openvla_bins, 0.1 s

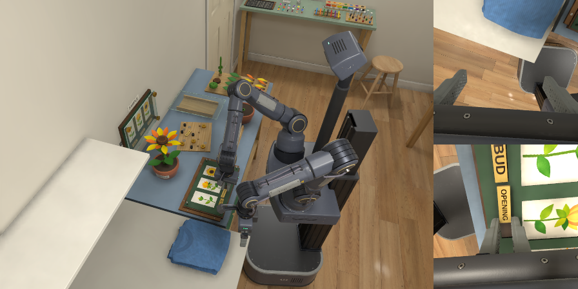R 45 216 1597, -2 69 72, -96 -22 19, 15. L 97 316 1200, -2 69 72, 4 -72 69, 110. Base. Camera 1335, 2 -69 -72

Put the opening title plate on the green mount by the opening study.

128 129 129 128 128 128 22 128 128 128 128 128 128 255 128 128 128
